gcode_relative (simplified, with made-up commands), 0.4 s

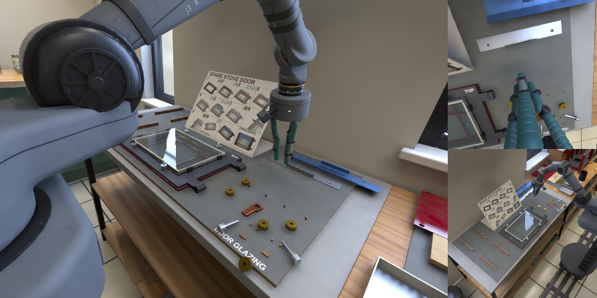R 684 31 98, 19 0 -98, 50 -86 10, 24. Base. Camera 125 -232 385, 67 61 -43, 69 -72 7

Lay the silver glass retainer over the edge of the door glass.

G91 G1 X14.8 Y-3.7 Z0.1 A0.3 B5.3 C0.0 S24.1
